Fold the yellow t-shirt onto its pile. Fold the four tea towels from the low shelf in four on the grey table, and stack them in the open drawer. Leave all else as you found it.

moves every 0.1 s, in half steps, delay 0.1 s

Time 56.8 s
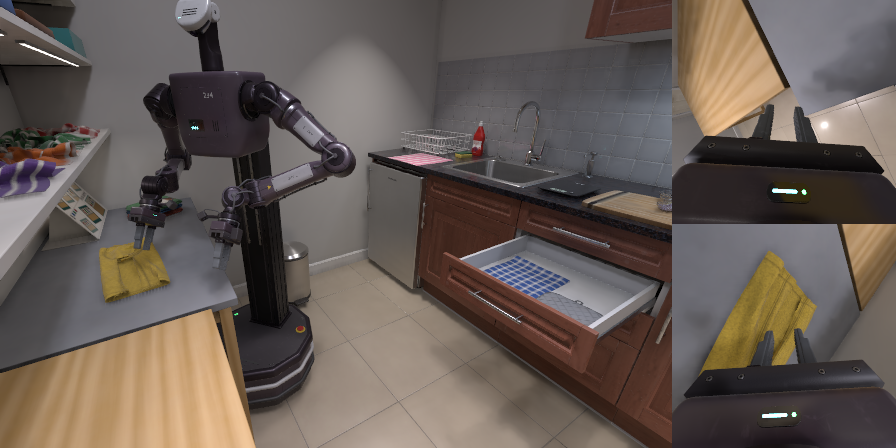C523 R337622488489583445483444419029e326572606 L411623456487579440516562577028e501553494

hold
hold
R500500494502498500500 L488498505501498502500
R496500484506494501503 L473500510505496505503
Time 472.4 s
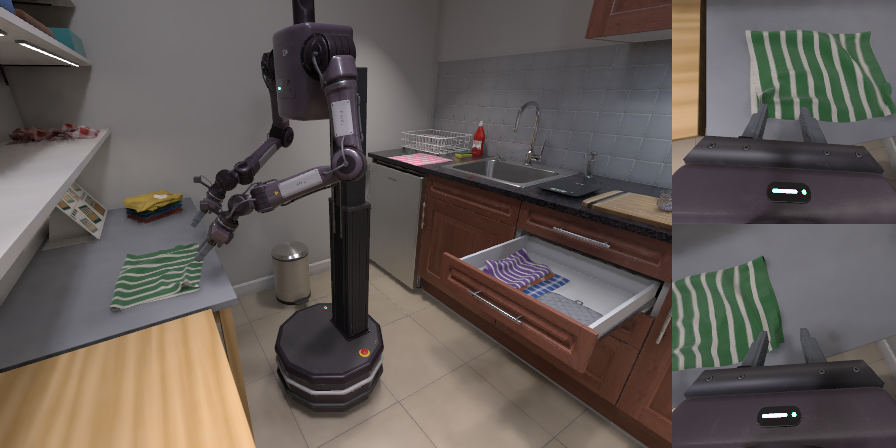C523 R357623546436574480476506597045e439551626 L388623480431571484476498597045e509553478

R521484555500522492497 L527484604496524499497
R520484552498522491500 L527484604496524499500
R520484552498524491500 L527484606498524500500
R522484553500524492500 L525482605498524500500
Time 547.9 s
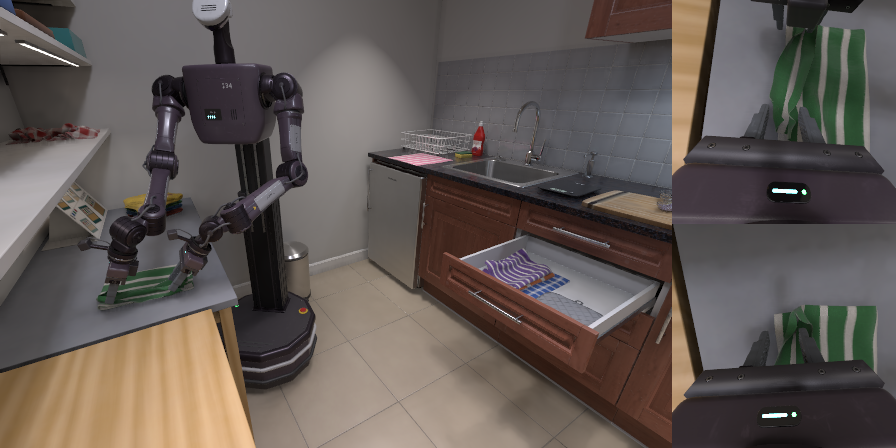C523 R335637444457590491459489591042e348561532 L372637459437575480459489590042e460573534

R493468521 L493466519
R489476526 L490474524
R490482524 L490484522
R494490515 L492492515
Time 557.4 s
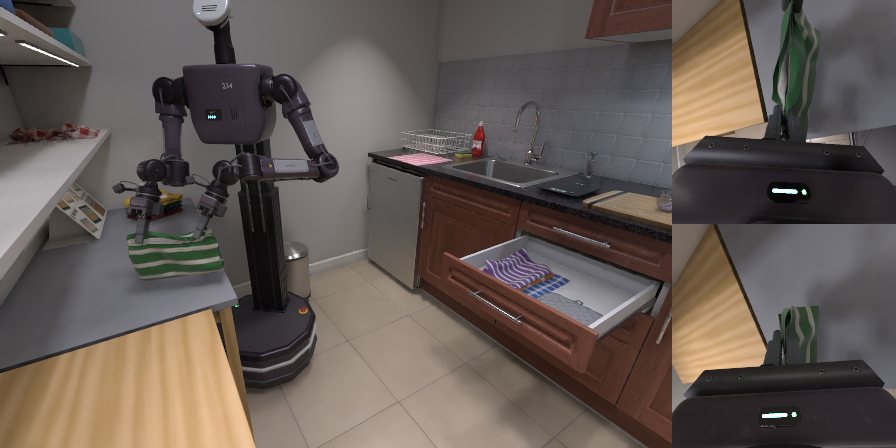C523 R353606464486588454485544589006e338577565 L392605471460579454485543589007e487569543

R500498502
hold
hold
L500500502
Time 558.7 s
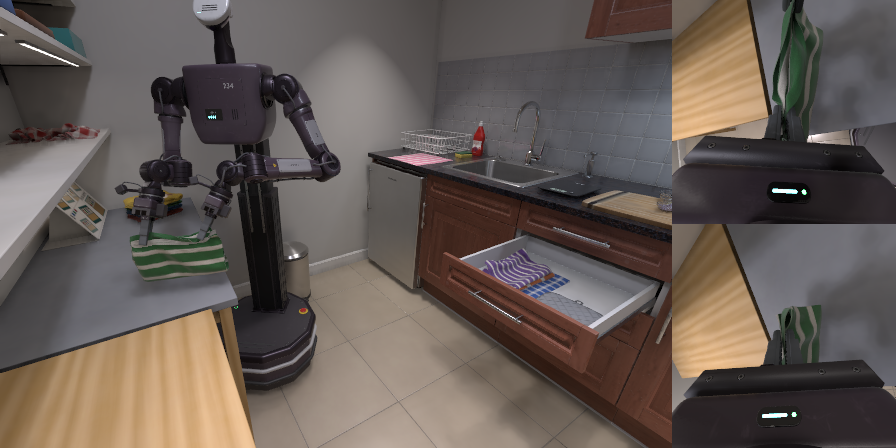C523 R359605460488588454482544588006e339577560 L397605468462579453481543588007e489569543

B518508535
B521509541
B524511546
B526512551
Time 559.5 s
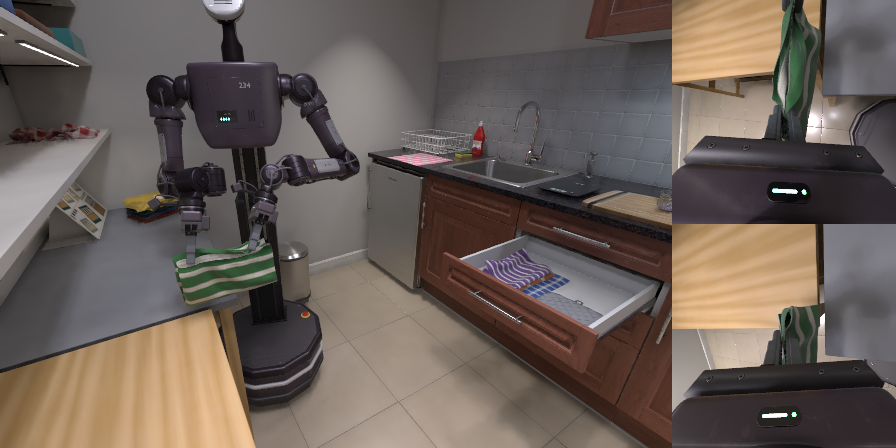C523 R408606431502588452457544579006e358577523 L442605449477580444457543579007e507569548

B536518572
B537519575
B538519577
B539520579
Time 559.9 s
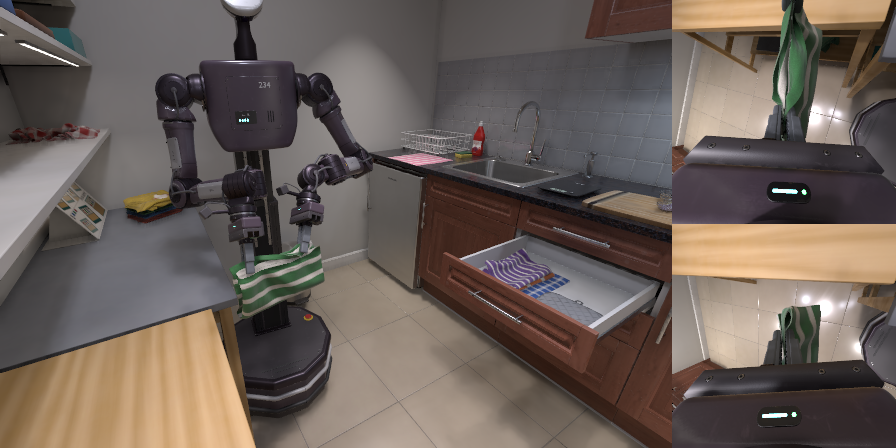C523 R450606419513588454440544567006e381577498 L479605445491580440440543567007e520569555

B540521581
B541521582
B542521582
B541521582
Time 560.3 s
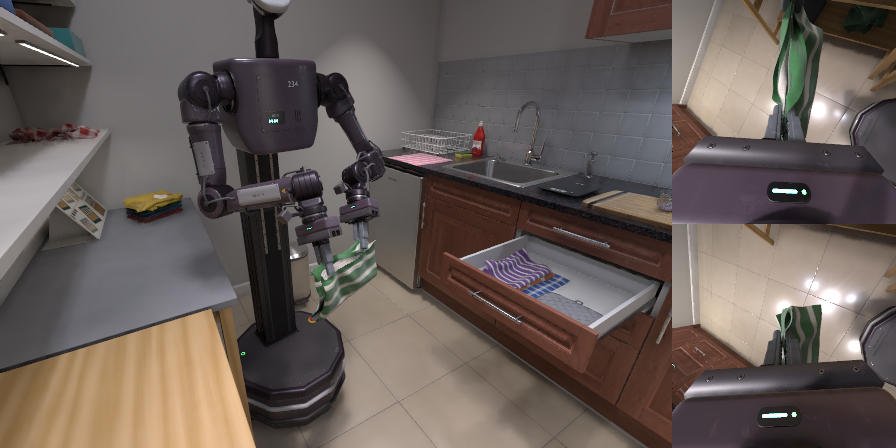C523 R499606417524588459425544550006e411577476 L521605450506580440425543550007e532569567

B541521582
B540520582
B540520580
B539520578
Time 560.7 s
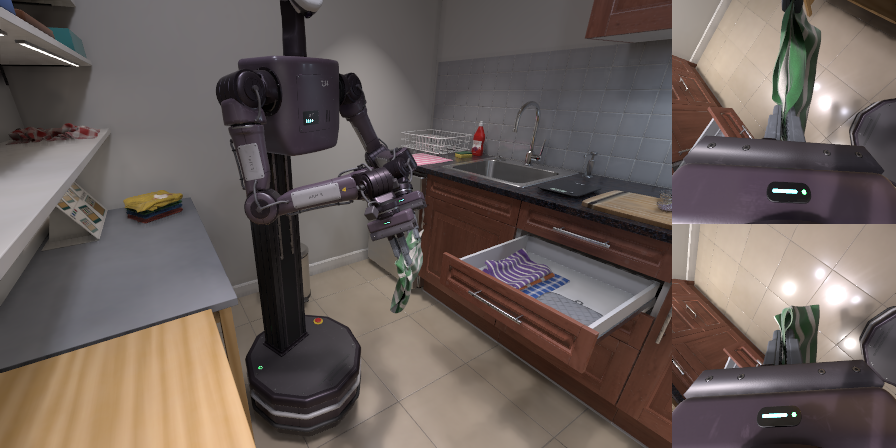C523 R547606428534588466415544529006e447577463 L560605465521580443415543529007e542569581

B538519575
B537518573
B535517570
B533516567
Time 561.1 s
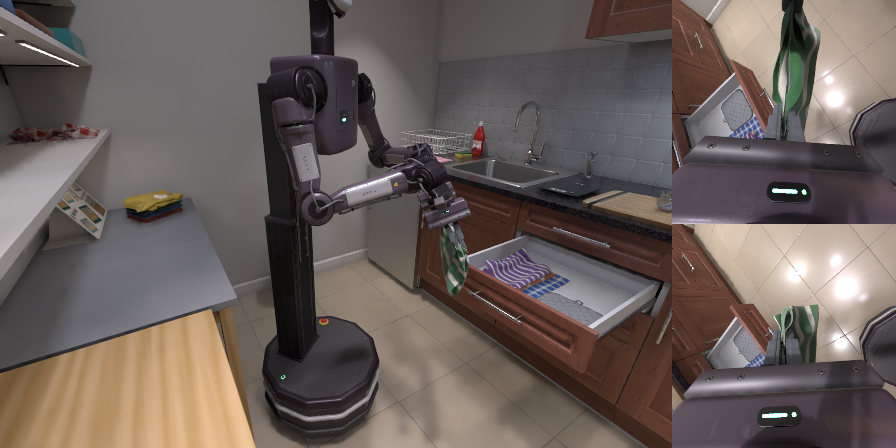C523 R588606449540588475410544509006e483577459 L591605487533580450410543509007e547569596

B531515562
B529514558
B527513553
B525512548
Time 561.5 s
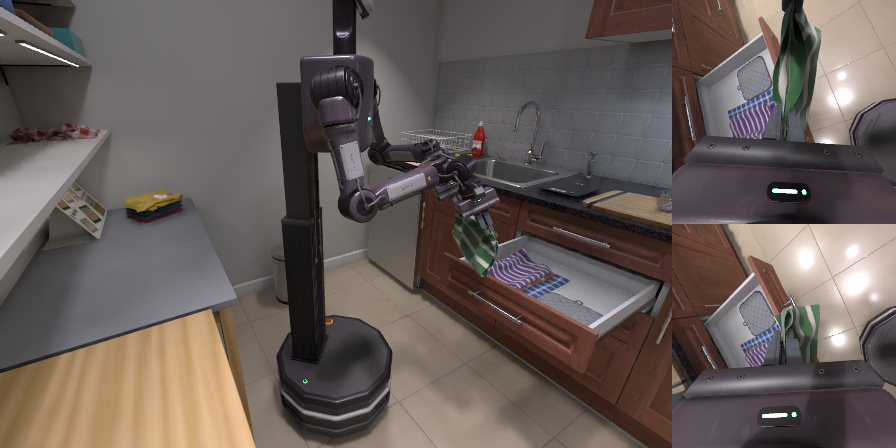C523 R616606472545588483410544492006e512577462 L612605511543580457410543491007e548569609

B522510543
B519509537
B516507531
B513506526
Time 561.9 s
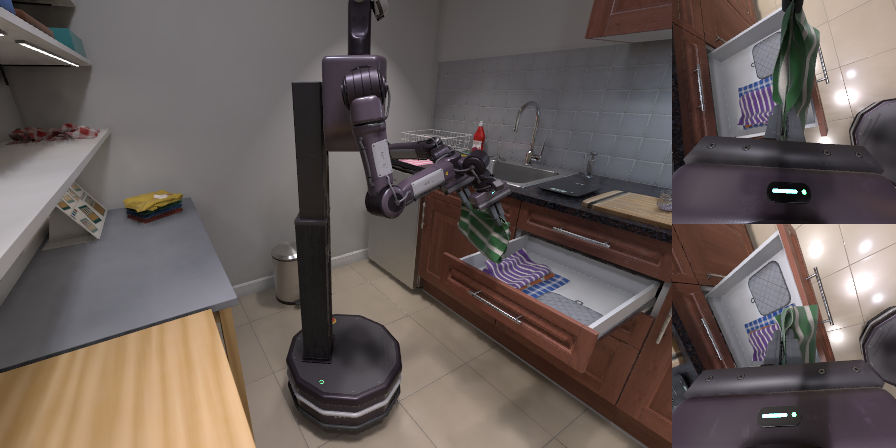C523 R633606490546588489412544480006e532577468 L624605528548580462412543480007e547569619

B510504520
B506503513
B503501506
B501499503
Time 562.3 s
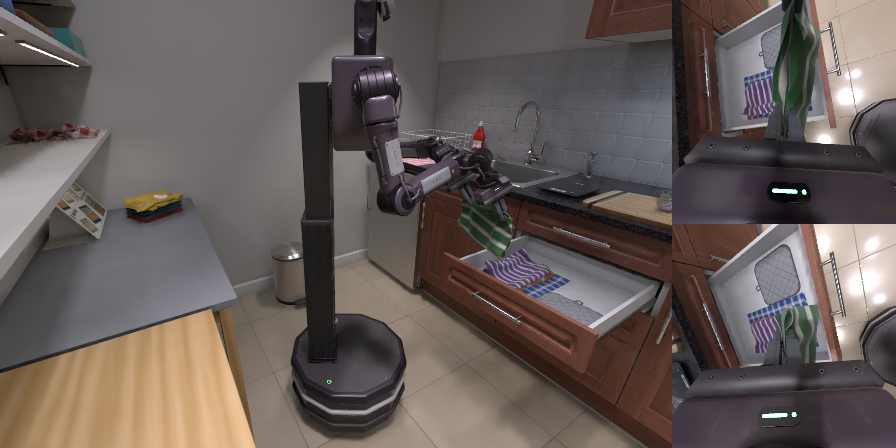C523 R639606499547588491413544475006e541577472 L628605536550580465413543475007e546569623

B501495506
B503489513
B505483521
B506477528
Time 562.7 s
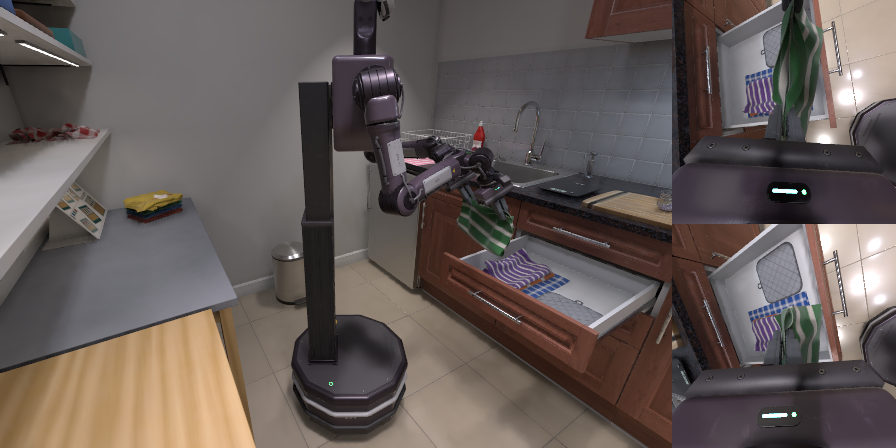C523 R640605500547588493414544473006e543577470 L628605537551579467414543473007e545569621

B507472535
B509467541
B510463546
B512458552
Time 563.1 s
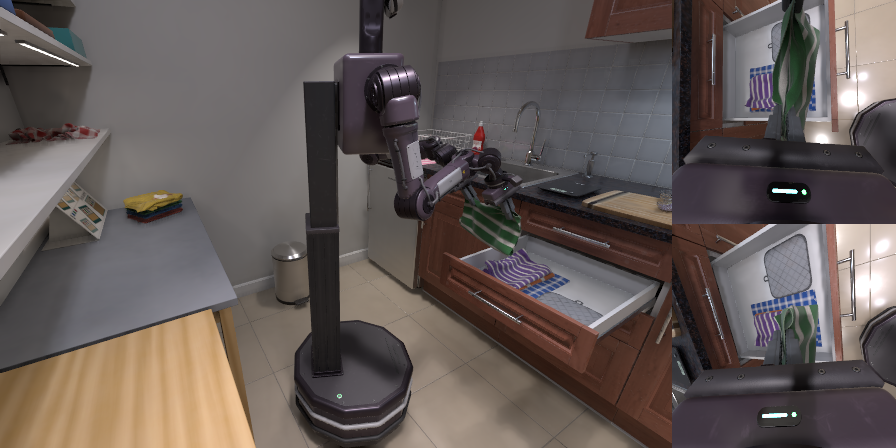C523 R647605501548588498418544463006e552577462 L631605537554579473418543463007e539569612

B513454558
B514450563
B516447566
B517443570
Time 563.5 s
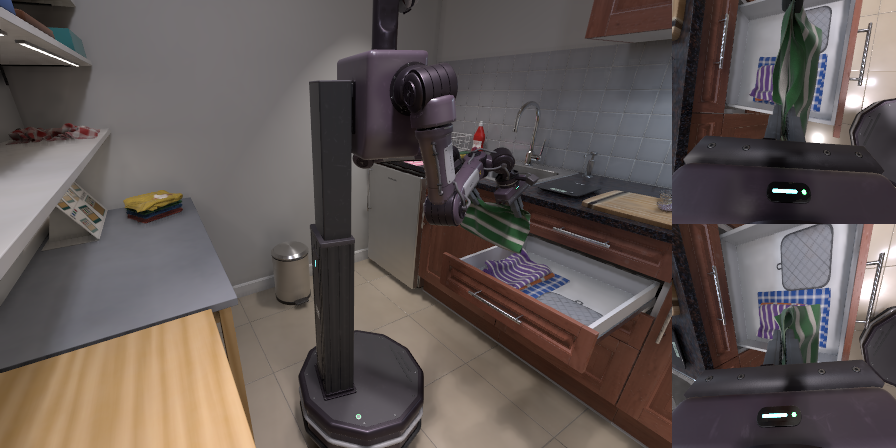C523 R656605506547588507426544449006e570577451 L634605538558579483426543449007e530569596

B518441574
B518439577
B519437579
B520436581
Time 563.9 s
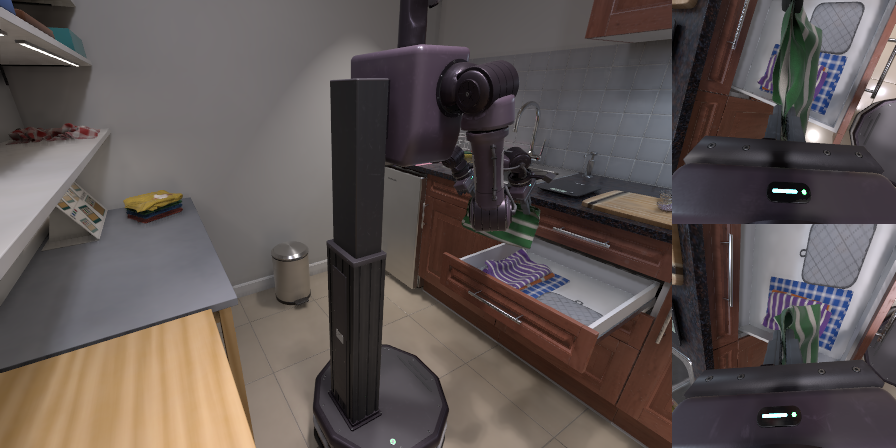C523 R667605514544588518440544433006e596577441 L638605540561579497440543433007e524569573

B520436581
B520435581
B520435581
B520436581
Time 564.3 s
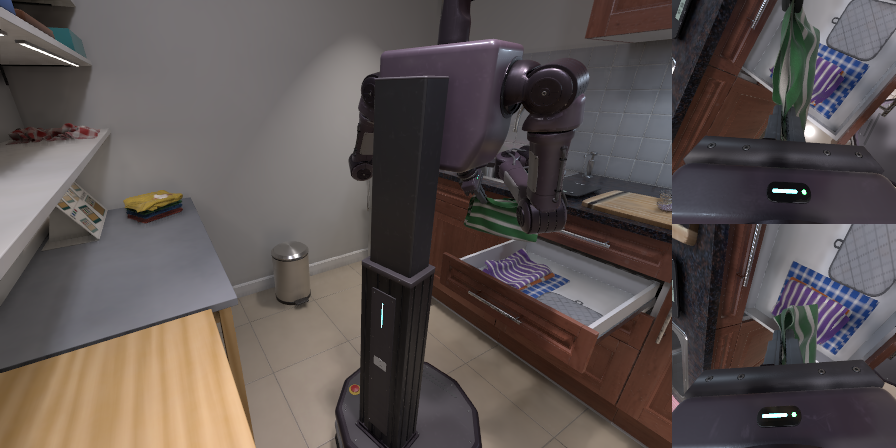C523 R677605526538588528459544420006e626577437 L642605544559579513459543420007e523569547

B519438579
B519439577
B518441574
B517444571
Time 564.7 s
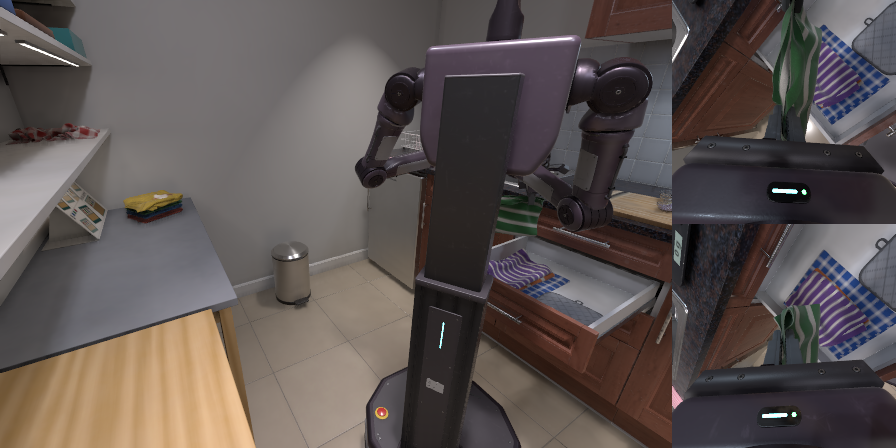C523 R683605539530588537480544412006e655577440 L645605548554580527480543412007e528569521

B516447567
B514450562
B513454557
B512458553
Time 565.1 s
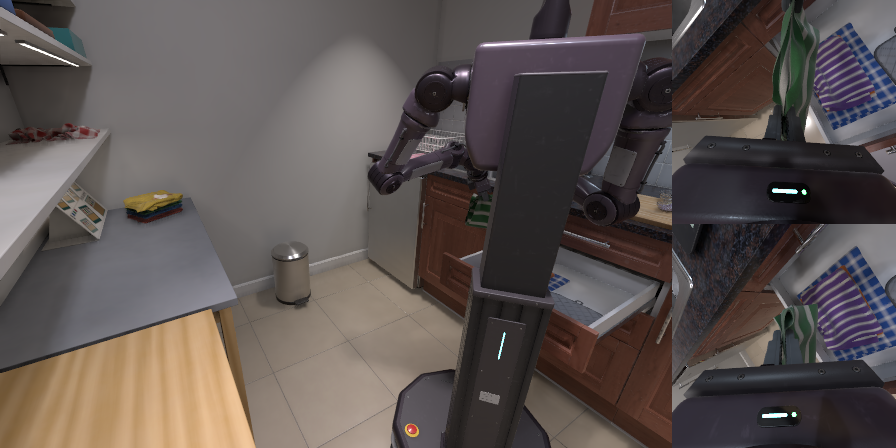C523 R685606551522588542498544410006e679577449 L646605552548580537498543410007e538569502

B510462547
B508467541
B507473534
B506478528
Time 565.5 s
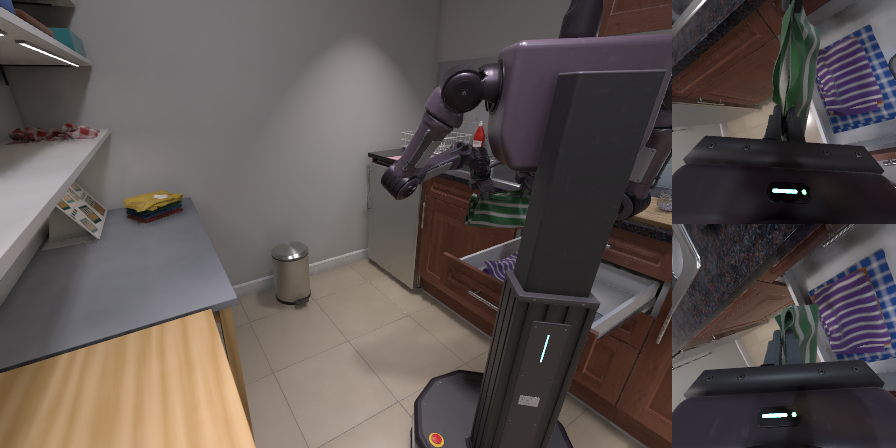C523 R685606559516588545510544411006e695577458 L647605555542580544510543411007e547569489

B504483521
B503489514
B501494507
hold
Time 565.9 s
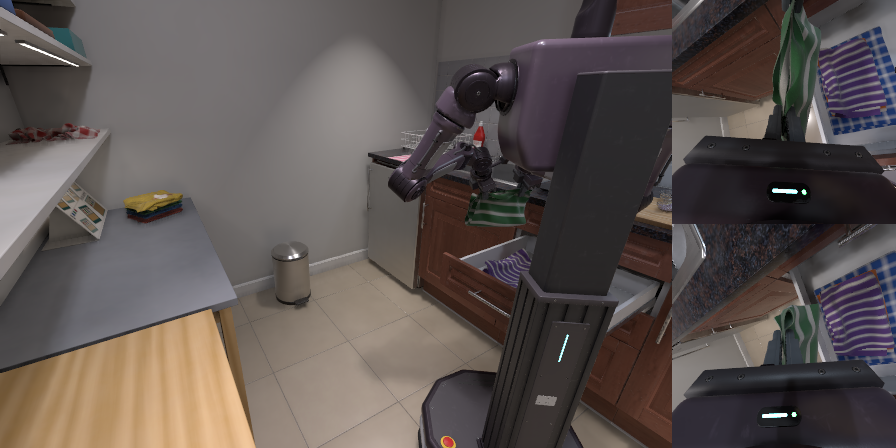C523 R685606563513588546515544411006e701577463 L647605556539580546516543411007e552569484

hold
hold
hold
hold
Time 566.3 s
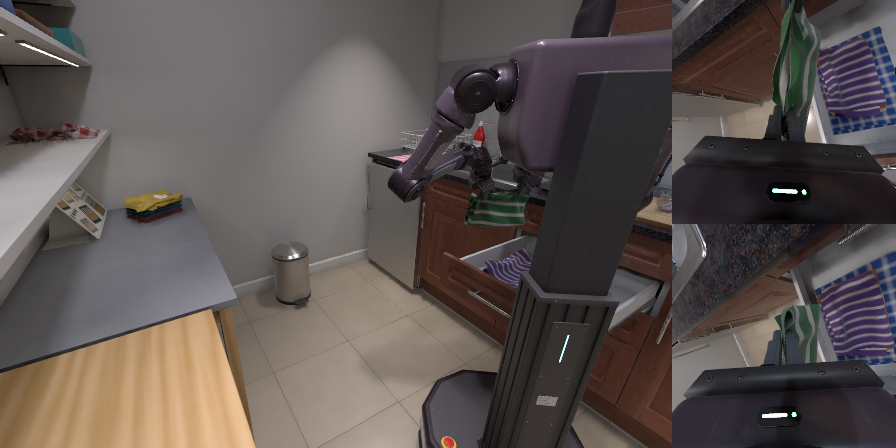C523 R685605563513588546516544412006e701577463 L646605556540580546516543411007e552569483

hold
hold
hold
hold
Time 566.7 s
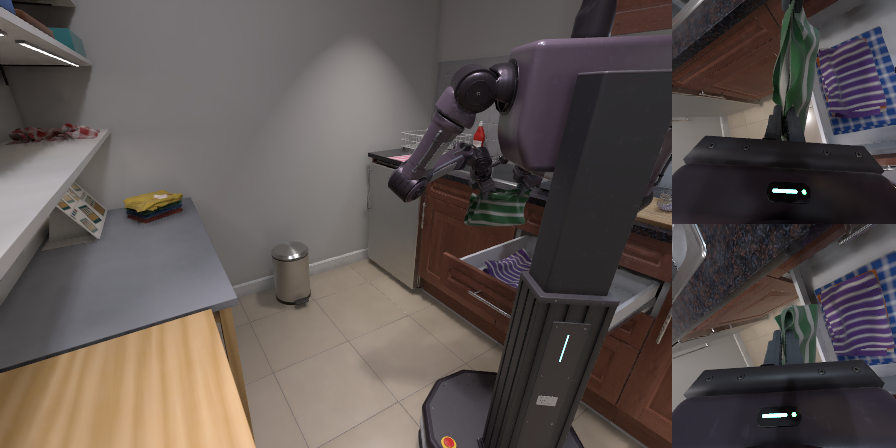C523 R685605563513588546516544411006e701577463 L646605556540580546516543411007e552569483

hold
hold
hold
hold
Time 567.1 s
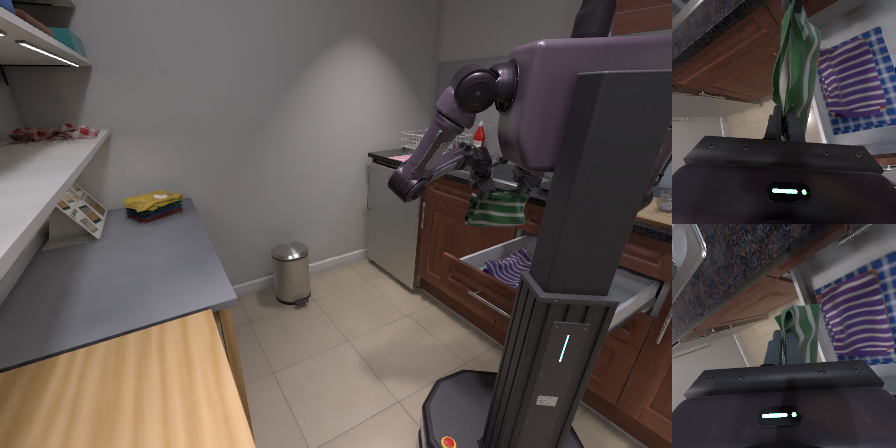C523 R685605563513588546516544411006e701577463 L646605556540580546516543411007e552569483

hold
hold
hold
hold
R504500491498498500500 L505500489498498500500
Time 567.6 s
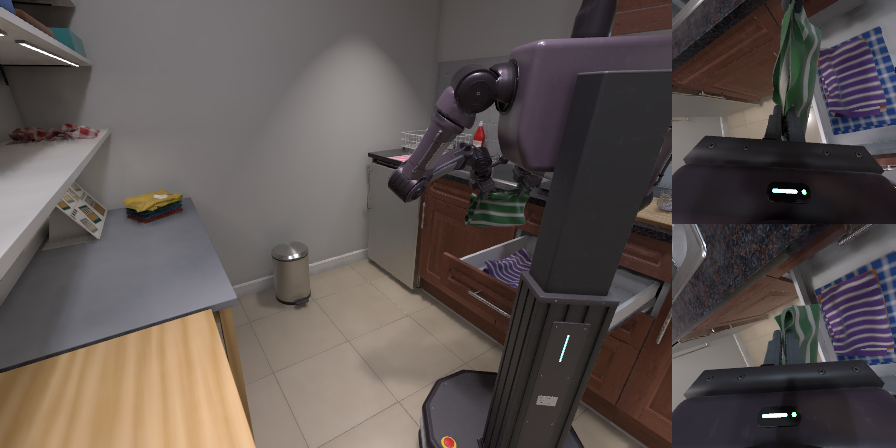C523 R685605563513588546516544411006e701577463 L646605556540580546516543411007e552569483

R511502482498496500500 L512504478498496500500
R519506474496494499500 L523506467496494499500
R525508465494492499500 L528506455494492500500
R529510458494490499500 L535510445494490500500
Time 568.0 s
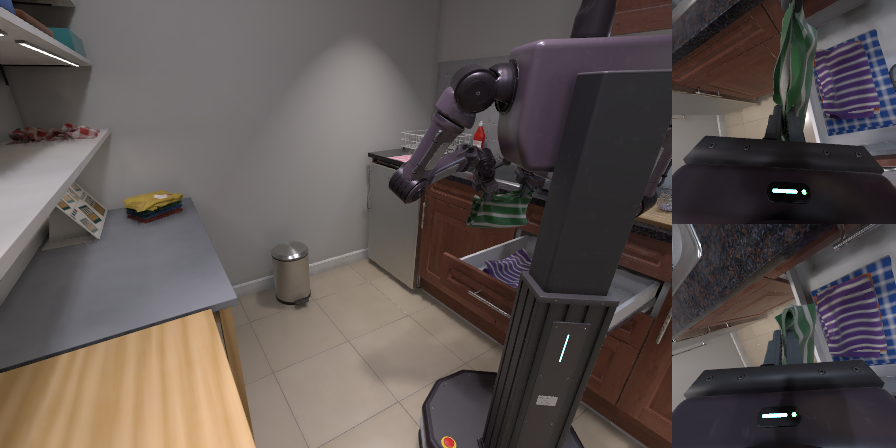C523 R687606560512589544518542411006e703577460 L649606552539580545518541411007e553570482

R532512454492488498500 L538512441494488499500
R533512453492488498500 L538512441492488498500
R533512453492490498500 L536512441492488498500
R532514454492490498500 L538512439492488498500
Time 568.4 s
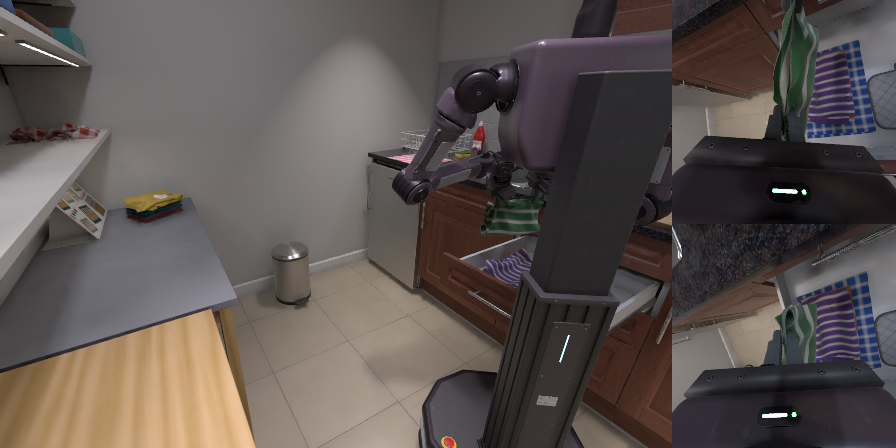C523 R694609550510591540526537411006e704578450 L657609540535583544526536410007e555571482

R532514454490488498500 L538512439492488500500
R532512454490488499500 L536512439492490500500
R534512455492488500500 L536512439492490498500
R531512452492490498500 L536514439492488498500
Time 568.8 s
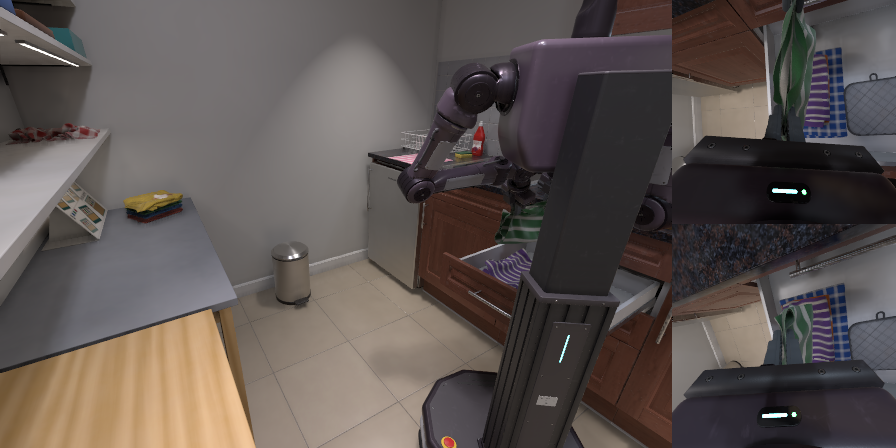C523 R702612540508593535534530411006e701578440 L666612527532585542534531411007e560571487

R531512452493490496500 L536512441492488500500
R529512458492490498500 L535510445492490500500
R526510463494490499500 L529510452492492498500
R519508472496494499500 L521508464494494499500
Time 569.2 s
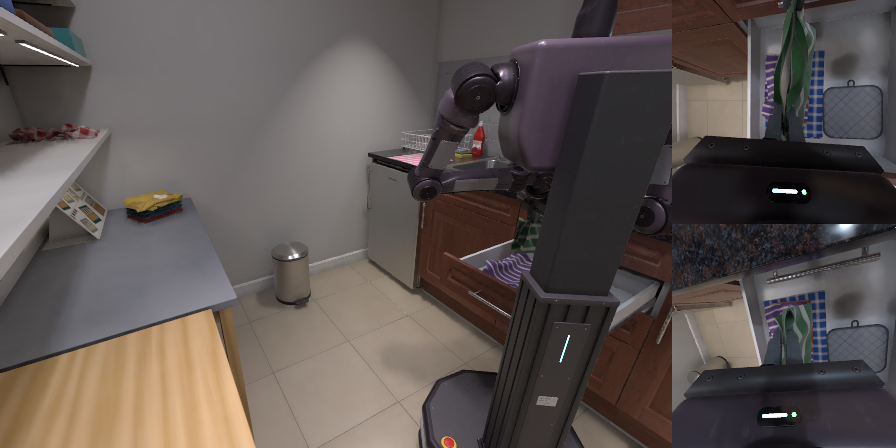C523 R709615531506595530542525413006e696577431 L674615514529587539542525413007e568571492

R511504482496496499500 L513504474498494500500
R504500491 L505500487
L501500496498500500500
hold
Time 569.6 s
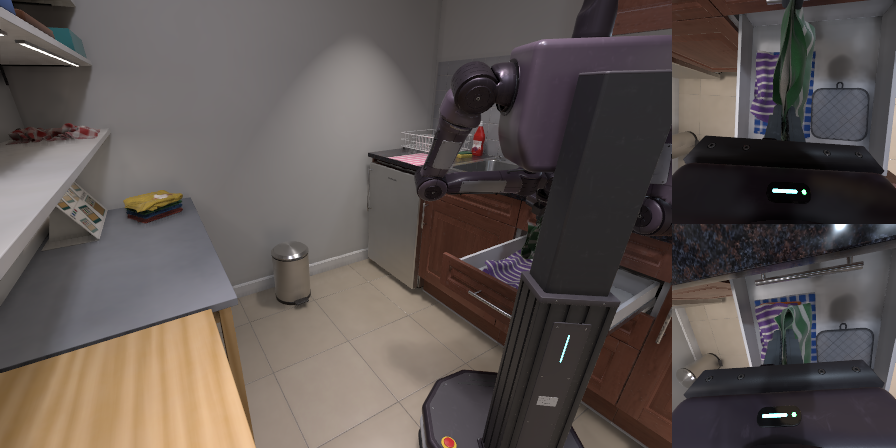C523 R712617526505596528545522414006e693577428 L678616508528588538545523414007e572571493

L497498497500500500500
hold
hold
hold
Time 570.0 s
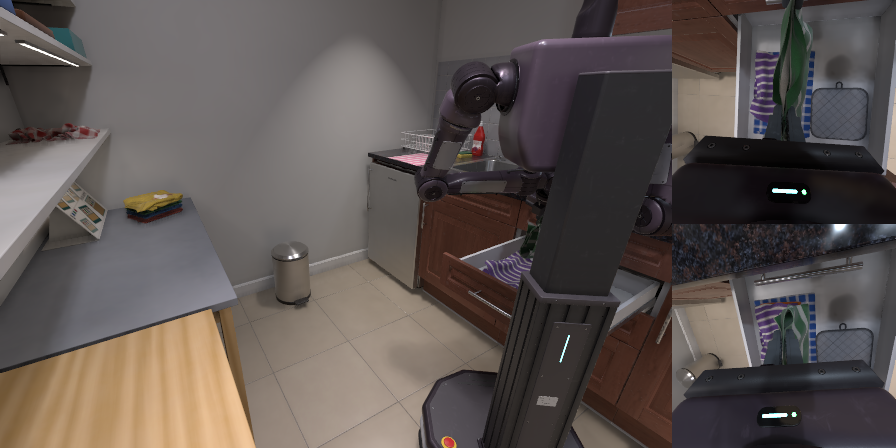C523 R712617526505596528545522413006e693577428 L678616508528588538545523414007e572572492

hold
hold
hold
hold
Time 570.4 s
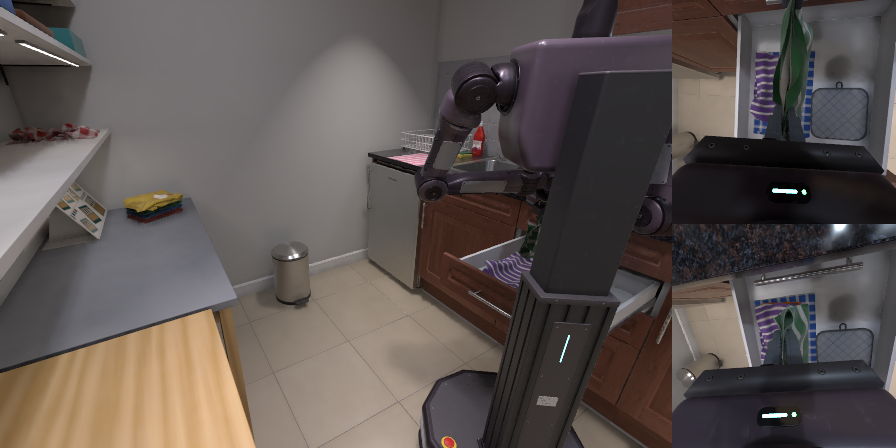C523 R712617526505596528545522413006e693577428 L678616508528588538545523414007e572572492

hold
hold
hold
hold
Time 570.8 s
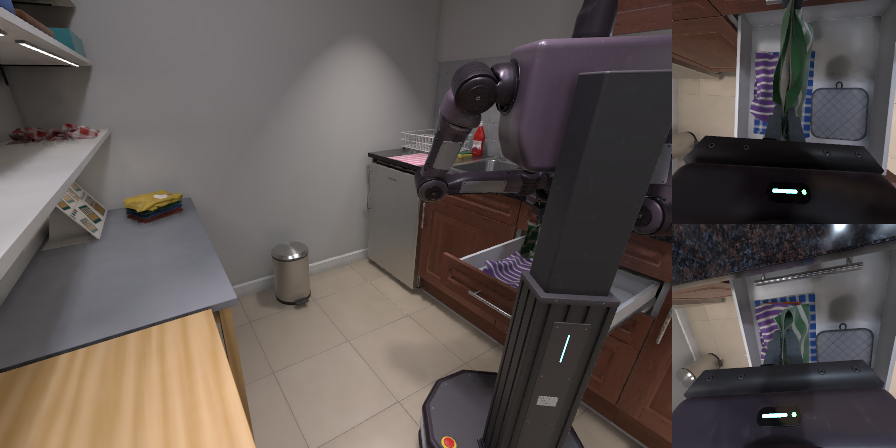C523 R712617526505596528545522413006e693577428 L678616508528588538545523414007e572572492

Re493498494
hold
Re490498491
Re490498489
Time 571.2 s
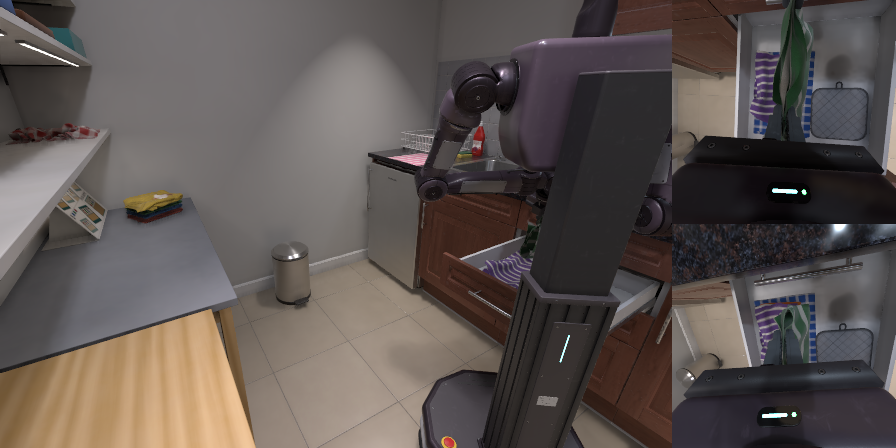C523 R712617526505596528545522413006e692576427 L678616508528588538545523414007e572572492

R498504500e488498489 L498504500
R498508500 L498508500
R499512496 L499512498
R499514498 L499516498
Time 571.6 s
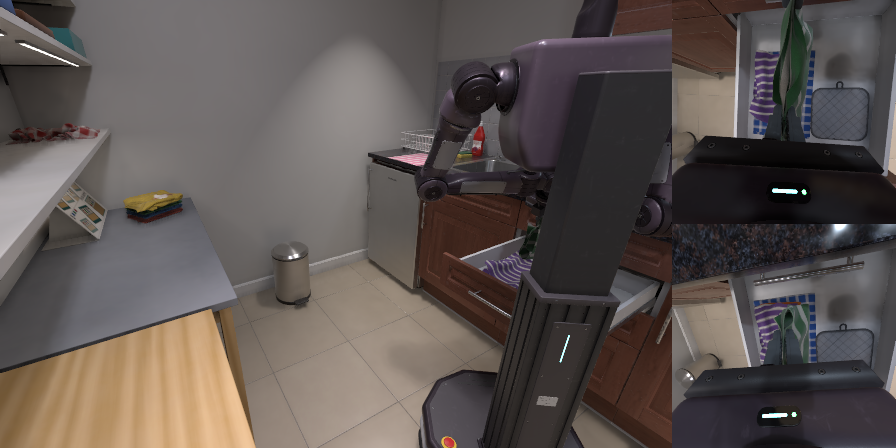C523 R712618527505596528545522413006e691576426 L678617508528588538545523414007e572572492

R498518500 L498520500
R498522501 L498522500
R498528501 L496526499
R498530501 L498530501
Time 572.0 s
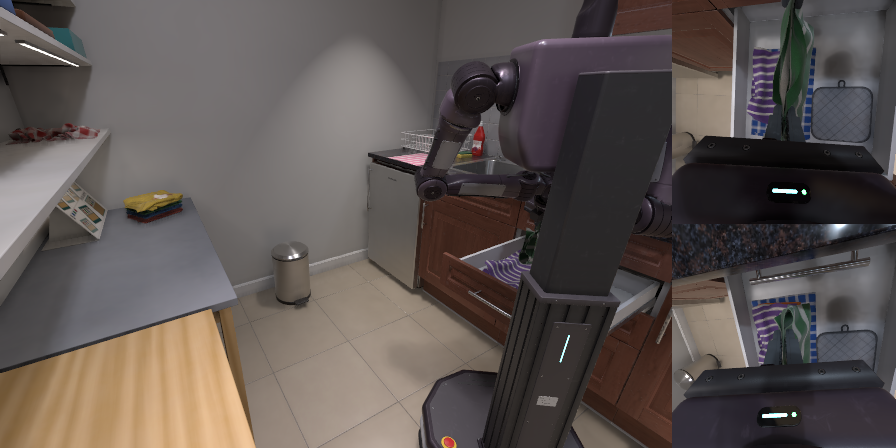C523 R712623527505596528545522413006e686576426 L678622509528588538545522414007e572572493

R498532501 L495534503500498502500
R497532503e482498506 L495534503
R497532503e493500504 L495532503
R495532503e499502504 L497532503
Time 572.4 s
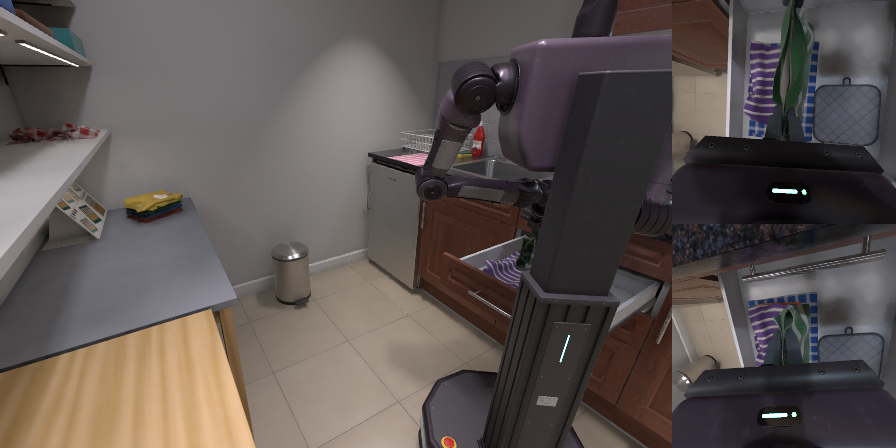C523 R711631528505596527545522413006e681575428 L677630510527589538545523414007e572571493

R495530505e503502505 L497532505
R496530507e500502508 L494530507
R496528507e498502510 L494528507
R492526506e506504510 L494528507498500501500
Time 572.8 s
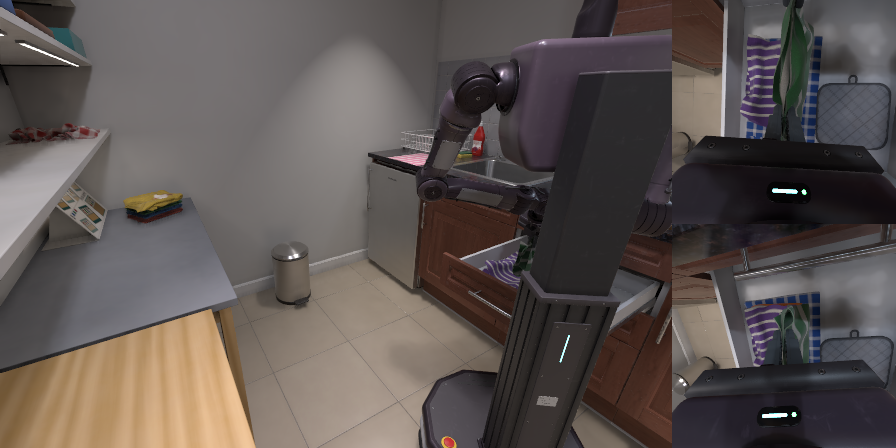C523 R711638529505596528545522413006e681575429 L676637511527589538545523414007e573572493

R494526509e516506508 L494526509
R493524513498498500500e519506515 L491524512498498501500
R489522518e515506522 L489524518
R486522521498500500500 L486524521498500501500
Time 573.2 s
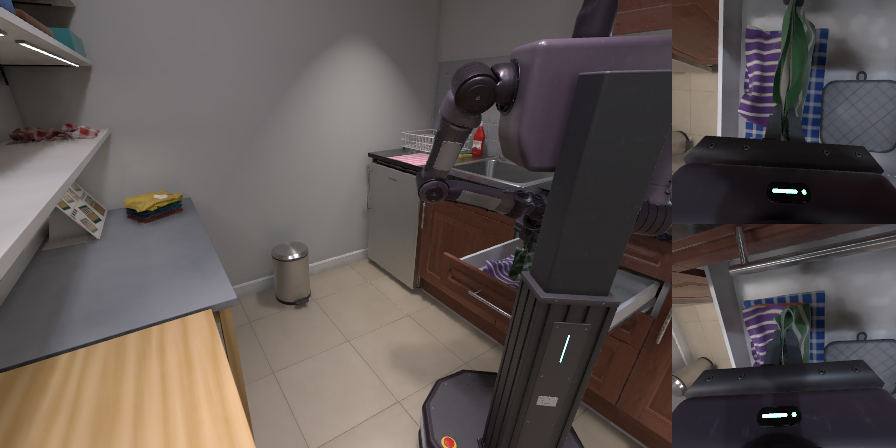C523 R709644532505596527545521414006e683576431 L675643514526590536546522414007e573572491

R488522524 L483522525496500501500
R485520525499500498500 L485520525
R485520525 L486522523
R488520524 L486522523498498500500
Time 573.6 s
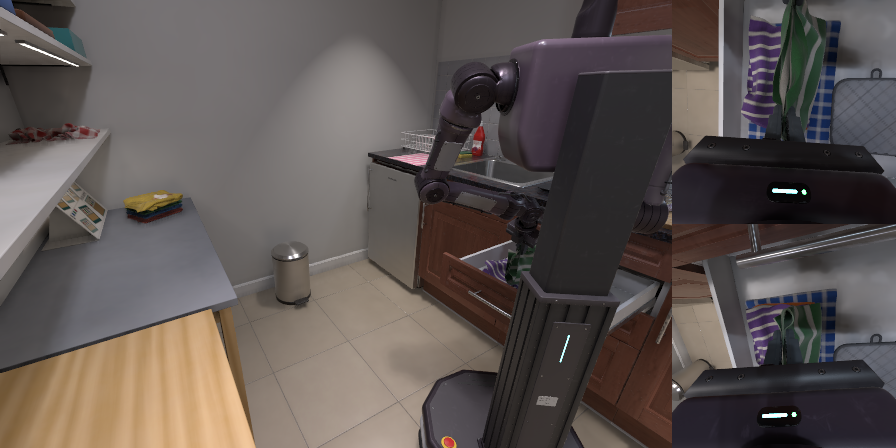C523 R706649538507596525545520413006e686578436 L672649520526590534545520413007e572573490

R486522523498500500500 L486524523496498501500
R486522521 L486524521
R489524520499500498500 L489524520498500501500
R489524518499500498500 L489524520496500501500
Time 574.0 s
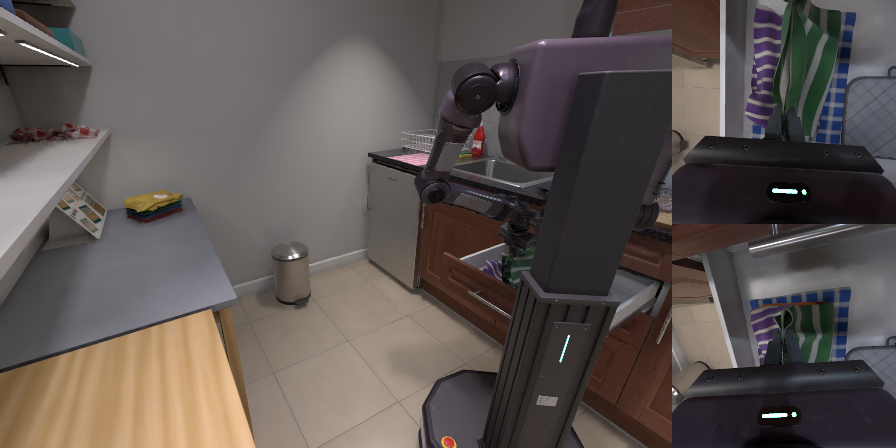C523 R703655543507597524545518413006e687578443 L669654525525591532546519413007e572573489

R489524518496500499500 L490524516
R489524518 L489524518498500500500
R489522518498498500500 L489524518498500500500
R490522514 L490522516496498499500
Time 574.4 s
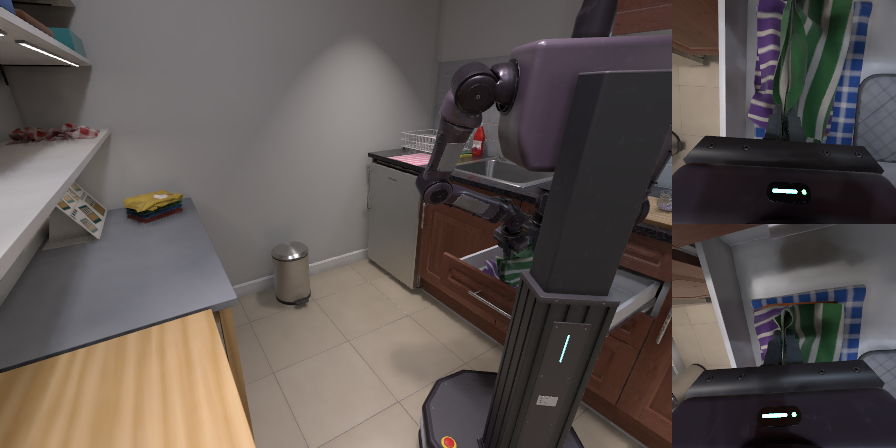C523 R701661548508597522545516412006e687579450 L667660530525592530545516412007e574573489

R493518513499500498500 L491520512
R493516511 L492518508498500501500
R496514509 L496514509
R496510507498500500500 L496510507
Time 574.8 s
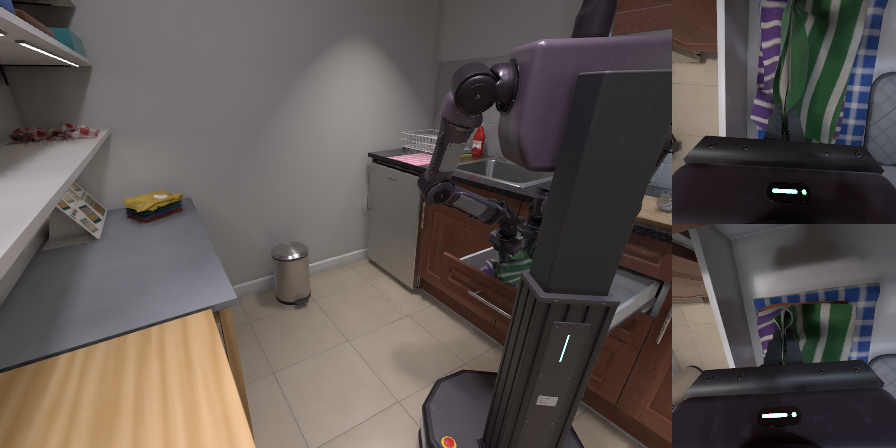C523 R699665551509597521546515412006e687578455 L665665533525593528546515412007e575573489

R497508503 L495508505498500500500
R497504503 L497506503
R498502500 L498502501
hold
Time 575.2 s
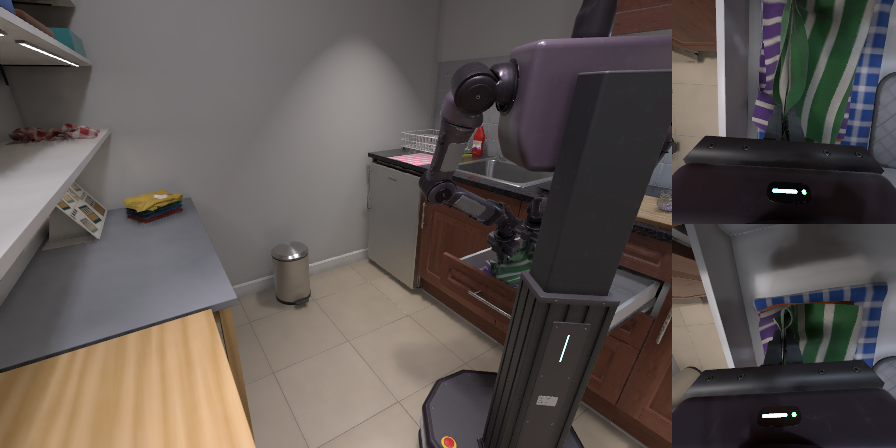C523 R699667552509598520546514412006e687578459 L665667534525593527546514412007e577573490

hold
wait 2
R497498503500500500510 L498500501
R496498507 L495500505500500500509
R496498507 L494498507
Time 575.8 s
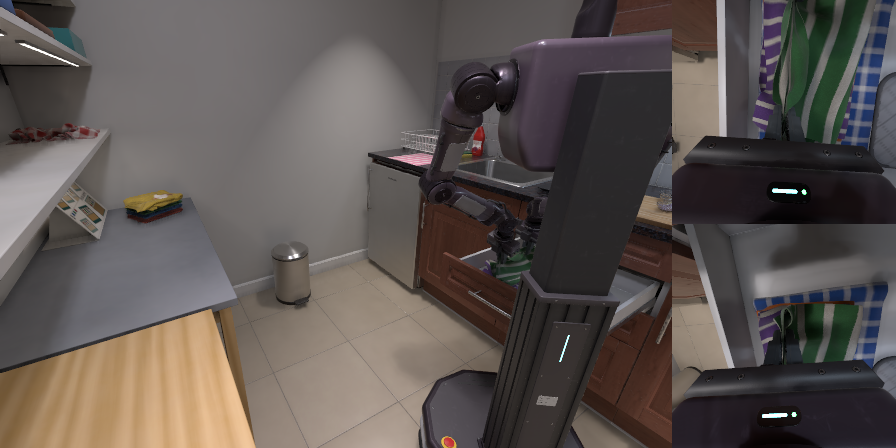C523 R699667552509598520546514412006e687578459 L664667534525593527546514412007e577573490

R494498507500500500518 L494498507500498500517
R495498505 L496498507
R495498505500500500508 L496498507500500500509
R496498507 L497498505
